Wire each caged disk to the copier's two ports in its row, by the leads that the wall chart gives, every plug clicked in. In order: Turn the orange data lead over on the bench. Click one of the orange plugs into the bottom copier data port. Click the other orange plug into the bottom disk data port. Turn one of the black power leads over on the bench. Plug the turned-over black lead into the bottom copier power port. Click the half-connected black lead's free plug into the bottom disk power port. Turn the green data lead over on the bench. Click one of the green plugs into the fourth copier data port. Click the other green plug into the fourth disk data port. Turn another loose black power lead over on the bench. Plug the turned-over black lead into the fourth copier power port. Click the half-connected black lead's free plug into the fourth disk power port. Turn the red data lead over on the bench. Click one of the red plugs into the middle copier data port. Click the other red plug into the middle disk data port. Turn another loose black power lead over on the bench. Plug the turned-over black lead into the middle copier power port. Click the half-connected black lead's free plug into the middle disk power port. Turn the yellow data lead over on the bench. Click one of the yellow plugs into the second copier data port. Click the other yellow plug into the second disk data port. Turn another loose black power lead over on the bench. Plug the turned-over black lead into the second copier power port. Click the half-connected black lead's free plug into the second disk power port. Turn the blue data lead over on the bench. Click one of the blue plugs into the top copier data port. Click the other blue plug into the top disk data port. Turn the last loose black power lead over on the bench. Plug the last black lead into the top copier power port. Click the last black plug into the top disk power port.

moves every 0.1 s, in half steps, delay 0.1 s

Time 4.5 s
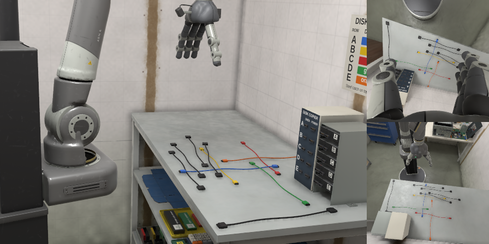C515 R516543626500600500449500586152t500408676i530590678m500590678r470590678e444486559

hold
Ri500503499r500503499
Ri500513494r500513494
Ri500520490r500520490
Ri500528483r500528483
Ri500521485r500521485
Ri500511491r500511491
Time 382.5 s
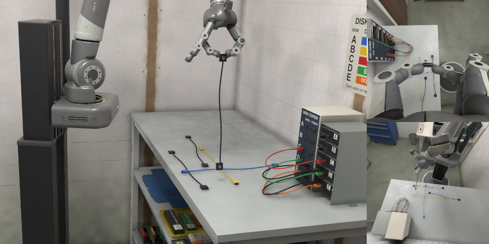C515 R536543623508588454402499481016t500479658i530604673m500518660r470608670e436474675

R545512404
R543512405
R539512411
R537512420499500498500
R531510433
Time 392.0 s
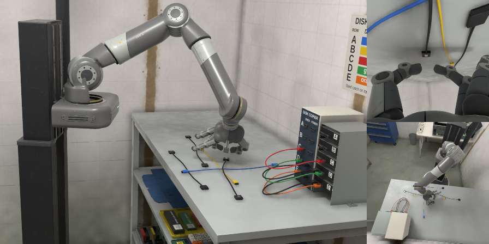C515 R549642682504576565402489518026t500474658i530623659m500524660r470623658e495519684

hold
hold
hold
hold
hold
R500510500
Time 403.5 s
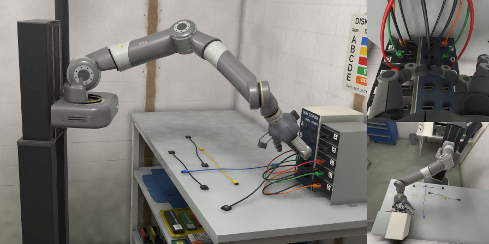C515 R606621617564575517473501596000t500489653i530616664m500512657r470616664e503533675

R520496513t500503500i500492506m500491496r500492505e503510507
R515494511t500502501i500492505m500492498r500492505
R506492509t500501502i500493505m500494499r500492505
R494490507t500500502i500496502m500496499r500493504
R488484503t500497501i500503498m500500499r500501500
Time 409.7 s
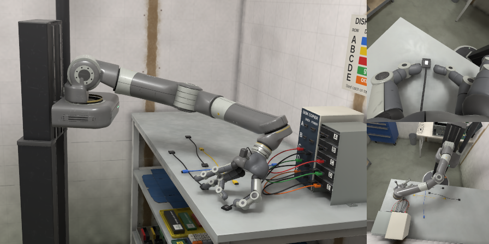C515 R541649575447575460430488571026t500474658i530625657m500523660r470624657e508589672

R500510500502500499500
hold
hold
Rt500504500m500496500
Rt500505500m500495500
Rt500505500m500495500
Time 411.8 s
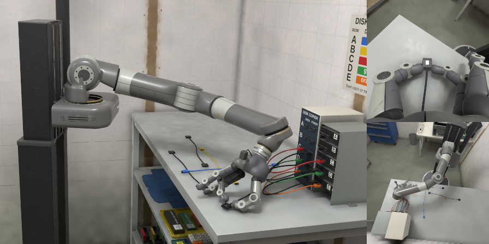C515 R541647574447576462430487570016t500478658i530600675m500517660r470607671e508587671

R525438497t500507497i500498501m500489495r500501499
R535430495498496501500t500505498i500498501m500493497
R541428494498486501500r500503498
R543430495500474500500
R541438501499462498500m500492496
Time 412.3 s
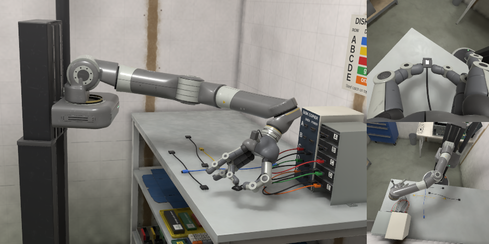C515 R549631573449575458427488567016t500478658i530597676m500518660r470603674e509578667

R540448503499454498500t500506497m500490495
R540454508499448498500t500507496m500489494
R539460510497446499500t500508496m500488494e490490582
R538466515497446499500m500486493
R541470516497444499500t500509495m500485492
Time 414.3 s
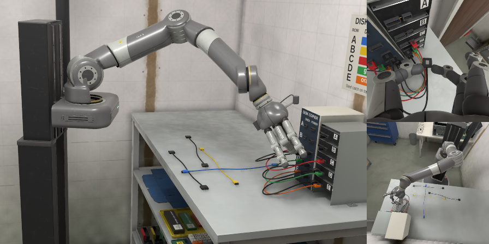C515 R595613597561576477476490403016t500478658i530597676m500518660r470605672e497522683

R527518519504446499500
R528516515504452499500
R529516512504460499500
R529514512502472499500
R528512510502484499500
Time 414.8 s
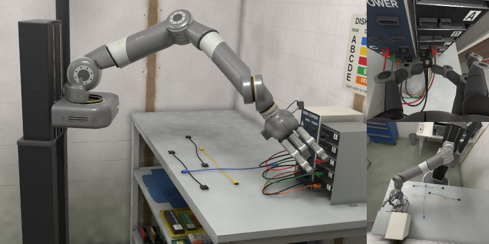C515 R603617602566575506519491402016t500478658i530597676m500518660r470605672e500526667

R521508509502492499500
R512506504t500508495i500499500m500487493
R506502500t500505497m500491496
Ri500499500m500493497
Ri500498500
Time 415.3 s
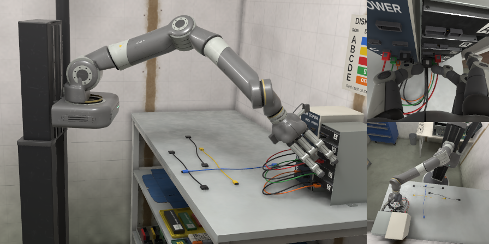C515 R607619604565575510525491403016t500478658i530596676m500518660r470605672e502528665

hold
R498500501t500504498
hold
hold
R503500501
R504500500500502500500
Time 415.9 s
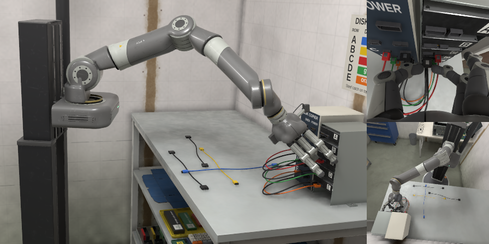C515 R607619604565575510525491403016t500478658i530594676m500518661r470605672e502528665

hold
R503500501501502502500
R504500500
hold
hold
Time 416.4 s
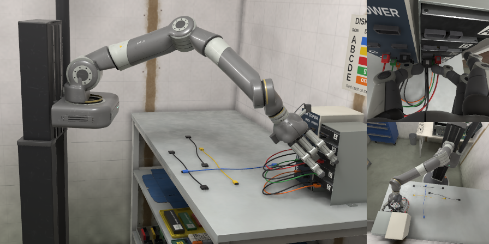C515 R608619604565576509523492403016t500478658i530594676m500518661r470605672e502529665

R500498500
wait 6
R501498502500502500500
R503498501499502498500e502504510
R503500501
R503502501497500499500
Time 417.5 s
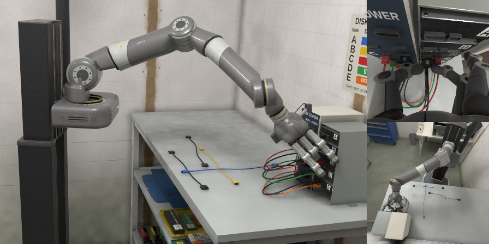C515 R609619604565575509522492403016t500478658i530594676m500518661r470605672e502530666

R504498500
R505498502500502500500
R505500502
R505500502
R505500502t500505498i500501500m500491496
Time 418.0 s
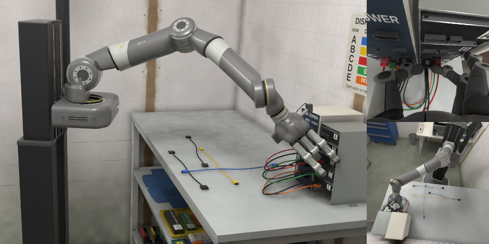C515 R610619604566575508522491403016t500478658i530594676m500518661r470605672e502530667

R505500502
Rt500506497m500490495
R505502502t500507497m500488494
Rt500508496m500487493
Rt500509495m500486492
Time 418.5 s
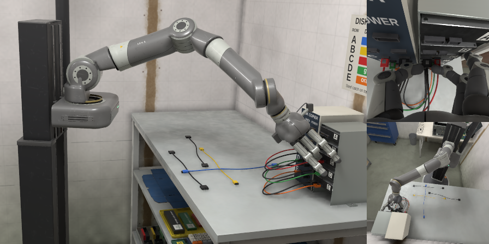C515 R610618604566575508522491403016t500478658i530595676m500518661r470605672e502531666

Rt500510495m500484491
Rt500507497m500488494
Rt500502499m500496498r500501499
Rt500499500m500501500r500501500
Rt500498500m500502500r500501500
Rt500497500m500502500
Rm500502500
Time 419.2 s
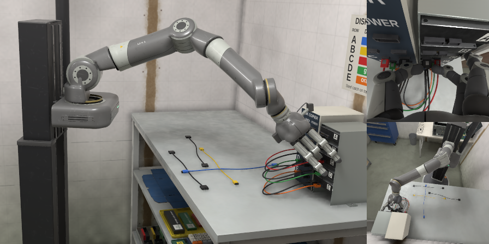C515 R611618604566575508522491403018t500478658i530595676m500519661r470605672e503531666

R501504502497500499500i500502499m500502500r500501499
R496504500490496497500
R488506498483494494500t500498501
R486506497478494494500
R485504495478494494500t500505500i500528482m500495499r500521485
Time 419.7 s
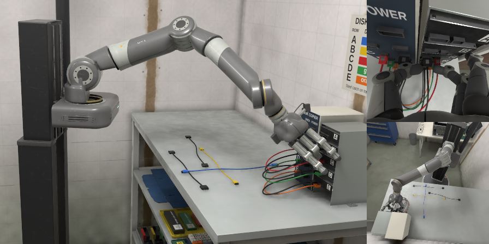C515 R609619604568573503525480405022t500476658i530597675m500521661r470601674e501528669

R490506496t500506500m500494499r500523482
R495508498496498500500m500494499
R500508500t500504500i500507494
R500510500t500499500m500499500
R500508500t500502498i500499500m500494497r500505496
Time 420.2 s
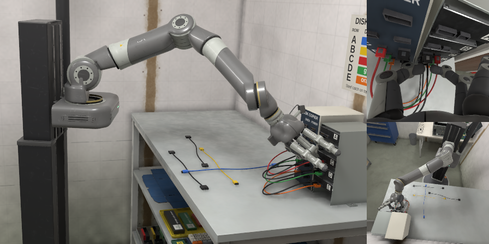C515 R608620604569572500527474407009t500482658i530624657m500514660r470619662e501528670

R500506500t500502500i500501499m500499500r500506495
Rt500503499i500499501m500495498r500504496
R503502501t500501501i500501499m500502502r500503497
R507502501t500501500i500499501m500498500r500501499
R510502503t500503499i500493505m500495498r500493505
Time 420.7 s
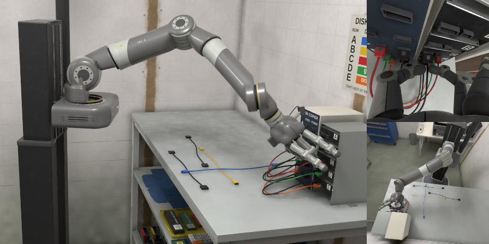C515 R608621604569572500527474407005t500484657i530624658m500511659r470623658e501528670

R512500504i500493506m500496498
R515500505t500502500i500492506m500498500r500492506
R516500507t500500501i500492506m500500501r500494505
R520500507i500493505
R523500508i500498502m500501501
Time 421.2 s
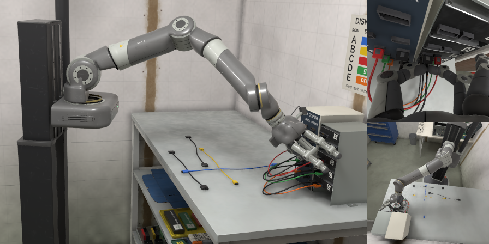C515 R609621603569572500527474407001t500485656i530613666m500509658r470614665e502529670

R525500509i500502499r500501499
R528500510i500504497r500503497
R530498511t500500502i500504497r500505497
Ri500504496r500505497
Ri500504497m500501502r500503498
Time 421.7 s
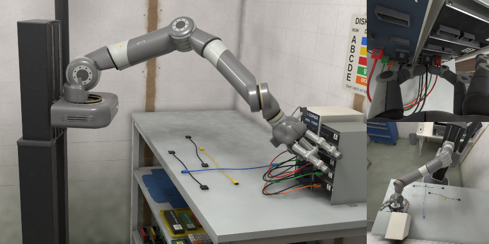C515 R610621603569573500527474407002t500484655i530616664m500509658r470618663e502530670

R523498510i500504497r500504497
R516498508
R507496506i500502499r500504496
R497492503t500500502i500501499m500502501
R489486500t500497502i500501499m500504501r500502498
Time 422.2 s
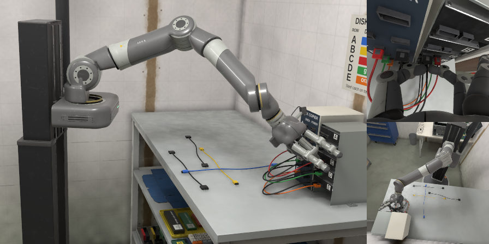C515 R609621604569572500527474407002t500485656i530621660m500510659r470621660e502529670

R484482498t500493502i500503498m500509501r500502498e493486509
R485484495t500490501i500504497m500512501r500502498
R490488496t500492500m500510500
R494494496
hold
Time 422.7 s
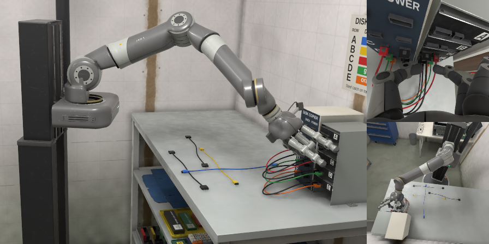C515 R606617603569572500527474407024t500475658i530624657m500523660r470624657e500525671

R501500502r500501500
hold
hold
R492486497t500504500m500496500
R483472494t500503499m500496498r500499501
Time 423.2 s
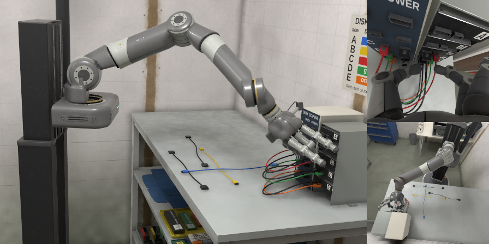C515 R605616603569572500527474407025t500475658i530624657m500523660r470625657e500524671

R468454491t500509496i500497503m500487493r500496503
R459442489t500501500i500500499m500497499r500499500
R452436487t500507497i500498502m500489496r500497502
R449436486t500499502i500502498m500504504r500503498e465450505
R446440485e465454505
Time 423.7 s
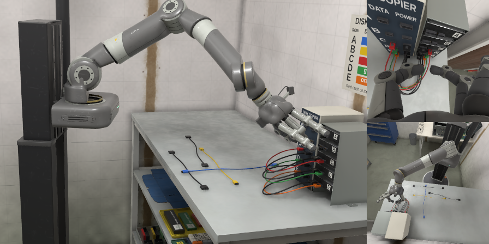C515 R595603600570572500526474407008t500481656i530623658m500512656r470622659e493514672

R447446487
R459458489i500503497
R473472492
R488486496
hold
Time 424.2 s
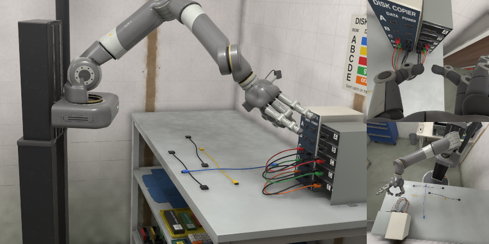C515 R584591597569572500526474407016t500479658i530622659m500518660r470624658e485503672

hold
hold
hold
R499502503
R501506513501498502500
R502512527500494504500
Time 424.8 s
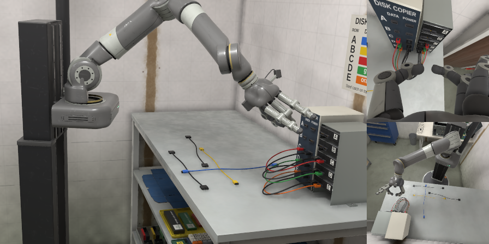C515 R584591598569572501527475407016t500479658i530622659m500518660r470624658e485503672

R501520540499492509500
R498526553500492511500
R497530566499490513500
R494534576500486517500
R490538586499484520500
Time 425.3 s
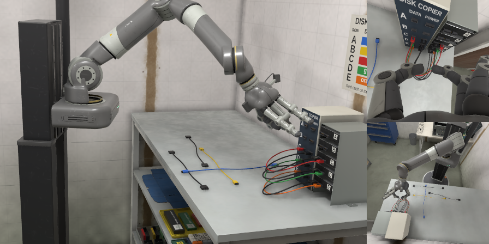C515 R583599614560580507539478411016t500479658i530622659m500518660r470624658e484503679

R486542594497484520500
R479544603495482524500
R473546608493480526500
R466546609492478527500e488502546
R460546609490476528500e485500547
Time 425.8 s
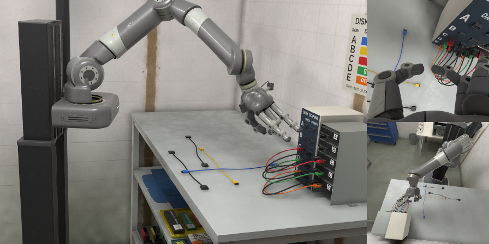C515 R577610639542590511556484419016t500479658i530622659m500518660r470624658e483504690

R453544607488476529500e482504552
R446544606485474528500e479506556
R442540601483474526500e476506557
R439534594480474525500e472506559
R436530588477472524500e469506558
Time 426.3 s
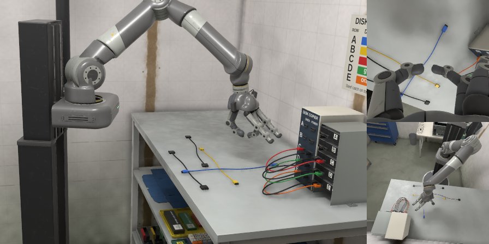C515 R560623670514599502579490439016t500479658i530622659m500518660r470624658e475504707

R436526582475472523500e467506557
R437522575474472521500e464506555
R441518567473470518500e461506553
R444512559471470514500e458506551
R447508556470472512500e455506548
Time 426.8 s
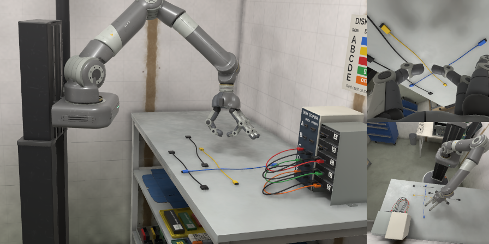C515 R543629690500598479593492465016t500479658i530622659m500518660r470624658e464505722

R452504552471472509500e455508544
R459500547473472507500e454508542
R464498545474472504500e455506538
R470496542475472502500e456506535
R475494538477474501500e456506531
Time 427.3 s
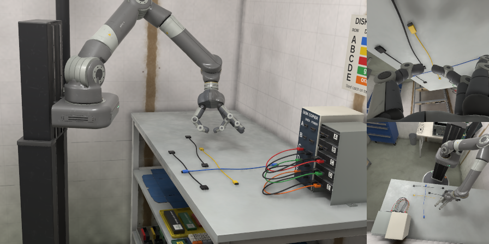C515 R532628702505589455599491494016t500479658i530622659m500518660r470624658e451506733

R476492538480476497500e458504525
R480492536481478497500e461504522
R483492533484480498500e467504520
R488494529486482497500e470504516
R490494523488484496500e473504513
